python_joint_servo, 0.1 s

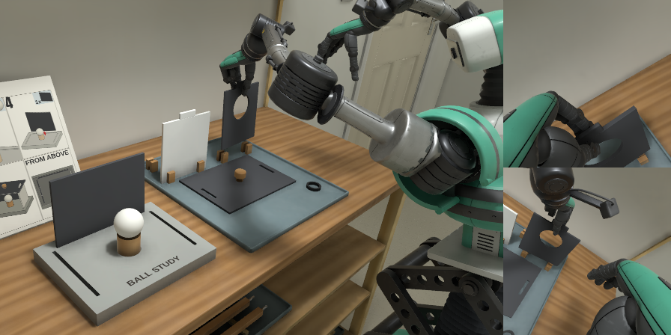R joints 141 13 -83 96 -91 97 -97, 454 77 1098, 0 0 -100, 100 0 0, 96, tips 15 -12 123, 21 106 124, 4 106 125, -13 107 122, -28 104 102. L joints -43 135 67 87 91 -59 51, 664 188 989, 1 -18 -98, -100 -8 0, 0, tips 17 -38 125, 22 -54 126, 8 -52 125, -10 -42 56, -22 -41 51. Torso joints 143. Base. Camera -208 1022 1395, 61 -64 -47, -67 -73 12
right.servo_j([2.454, 0.227, -1.443, 1.682, -1.582, 1.695, -1.689])
right.gripper.move(0.096)
right.move_thumb(0.015, -0.012, 0.123)
right.move_index(0.021, 0.106, 0.124)
right.move_middle(0.004, 0.106, 0.125)
right.move_ring(-0.013, 0.107, 0.122)
right.move_little(-0.028, 0.104, 0.102)
left.servo_j([-0.756, 2.349, 1.178, 1.527, 1.590, -1.033, 0.895])
left.gripper.move(0.000)
left.move_thumb(0.017, -0.038, 0.125)
left.move_index(0.022, -0.054, 0.126)
left.move_middle(0.008, -0.052, 0.125)
left.move_ring(-0.010, -0.042, 0.056)
left.move_little(-0.022, -0.041, 0.051)
torso.move(0.143)
base.move(0.000, 0.000, 0.000)

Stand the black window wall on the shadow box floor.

left.move_thumb(0.019, -0.068, 0.111)
left.move_index(0.020, -0.037, 0.119)
left.move_middle(0.005, -0.039, 0.117)
left.move_ring(-0.010, -0.041, 0.057)
left.move_little(-0.021, -0.041, 0.052)
